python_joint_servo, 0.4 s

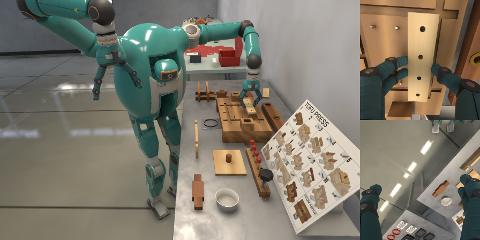R joints -6 134 26 109 132 -81 -60, 350 -337 1138, 0 0 -100, 0 100 0, 126, tips 0 -75 146, 12 74 147, -12 74 147. L joints 66 85 -74 115 -95 70 97, 381 352 859, 0 1 -100, 64 77 1, 34, tips 0 26 145, 12 -25 146, -12 -26 146. Torso joints 481. Base. Camera 1039 -576 1418, -70 50 -51, 60 80 -5
right.servo_j([-0.113, 2.337, 0.455, 1.904, 2.311, -1.420, -1.051])
right.gripper.move(0.126)
right.move_thumb(0.000, -0.075, 0.146)
right.move_index(0.012, 0.074, 0.147)
right.move_middle(-0.012, 0.074, 0.147)
left.servo_j([1.153, 1.491, -1.298, 2.014, -1.662, 1.216, 1.690])
left.gripper.move(0.034)
left.move_thumb(0.000, 0.026, 0.145)
left.move_index(0.012, -0.025, 0.146)
left.move_middle(-0.012, -0.026, 0.146)
torso.move(0.481)
base.move(0.000, 0.000, 0.000)

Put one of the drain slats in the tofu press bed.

left.servo_j([1.139, 1.472, -1.304, 1.986, -1.660, 1.205, 1.682])
left.gripper.move(0.020)
left.move_thumb(0.000, 0.009, 0.140)
left.move_index(0.012, -0.011, 0.142)
left.move_middle(-0.012, -0.013, 0.143)
